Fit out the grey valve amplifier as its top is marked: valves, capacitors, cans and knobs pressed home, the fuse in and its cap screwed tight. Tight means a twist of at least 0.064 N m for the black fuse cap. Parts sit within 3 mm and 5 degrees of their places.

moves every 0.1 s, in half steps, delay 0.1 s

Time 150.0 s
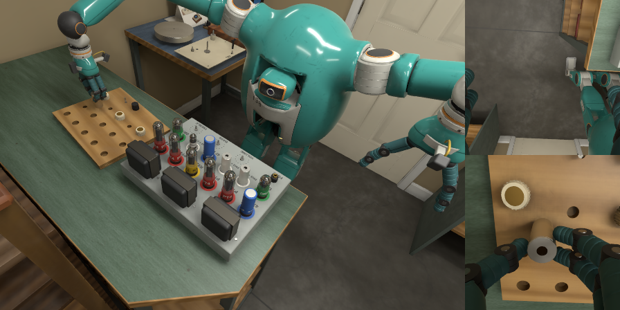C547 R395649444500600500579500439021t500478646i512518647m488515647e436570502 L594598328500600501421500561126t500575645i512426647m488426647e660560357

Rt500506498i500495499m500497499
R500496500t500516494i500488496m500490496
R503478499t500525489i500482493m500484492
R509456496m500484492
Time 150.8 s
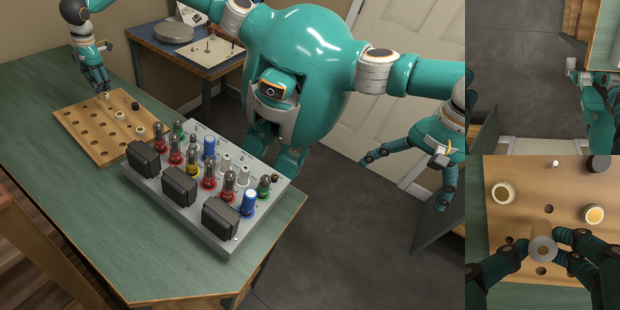C547 R405636438500600500584500446017t500481645i512517646m488513646e438566504 L594598328500600501421500561126t500575645i512426647m488426647e660560357

R586470449499478497500e499484486
R586474449499478497500t500518493i500484494m500487495e499484478
R589474448500478500500e498486473
R589474448500478500500e496490467
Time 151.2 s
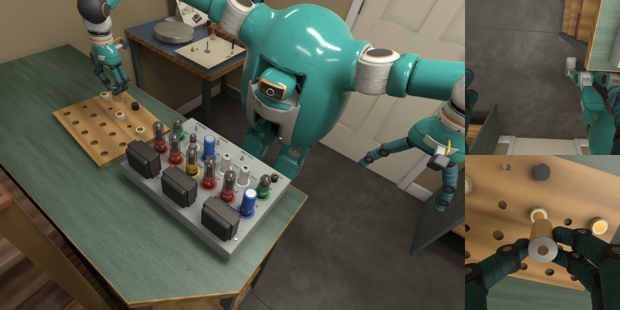C547 R424629427500600500592500460017t500481645i512517646m488513646e437563499 L594598328500600501421500561126t500575645i512426647m488426647e660560357

R589474448499478497500e497486459
R586476449499478497500
R586476449501478498500
R589474448501478498500
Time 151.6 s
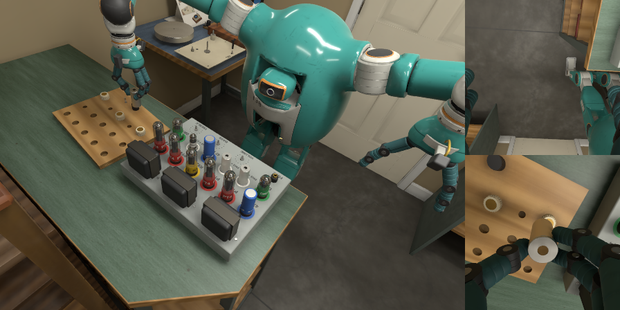C547 R443624415501600500597499476017t500481645i512517646m488513646e437560489 L594598328500600501421500561126t500575645i512426647m488426647e660560357

R589474448498478499500
R589474448498478499500
R586476449500478500500e511480430
R586476449501478498500e516478426
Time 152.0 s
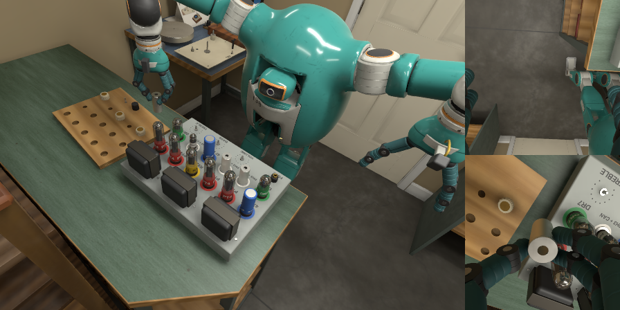C547 R462618404501600500600499492017t500481645i512517646m488513646e438557475 L594598328500600501421500561126t500575645i512426647m488426647e660560357

R587480447499478497500e520484423
R589490448499478497500e523488423
R575508456498480499500e522496432
R560532466500484500500
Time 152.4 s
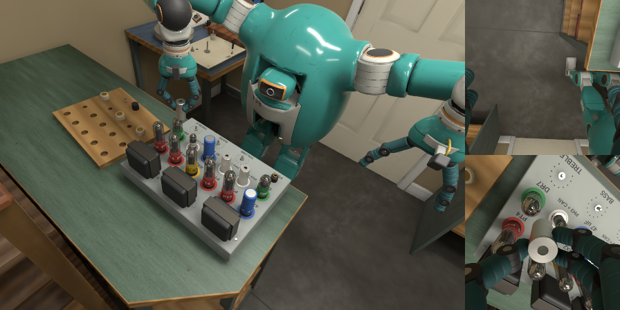C547 R480617393502600500600498508017t500481645i512517646m488513646e443554458 L595598328500600501421500561126t500575645i512426647m488426647e660560357

R534542478498492499500
R514542492
R503526499
R499510502500498500500
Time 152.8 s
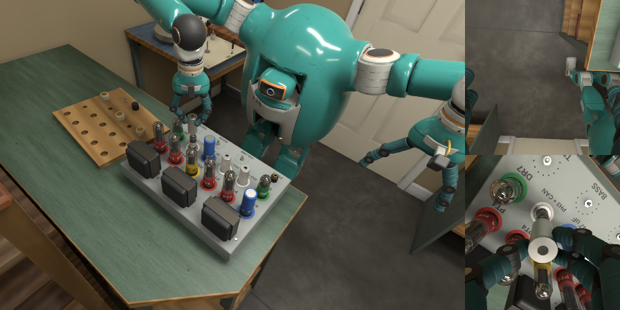C547 R485624391502600500599498511017t500481645i512517646m488513646e444558453 L594598328500600501421500561126t500575645i512426647m488426647e660560357

hold
R500500500
hold
R500506500502500501500
R501514498
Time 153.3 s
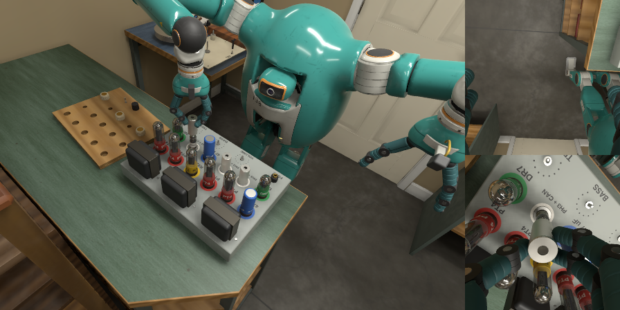C547 R485625391502600500599498512017t500481645i512517646m488513646e444558453 L594598328500600501421500561126t500575645i512426647m488426647e660560357

R501524498502500501500
R502532501
R502540501
R500542500
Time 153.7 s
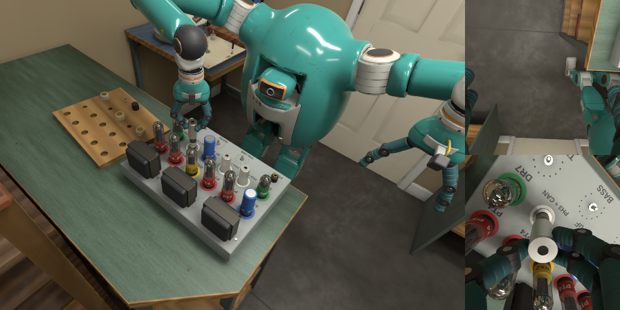C547 R485630391501600501599498512017t500481645i512517646m488513646e443561451 L594598328500600501421500561126t500575645i512426647m488426647e660560357

R500538500e500512493
R500530500
R500520500
R500514500
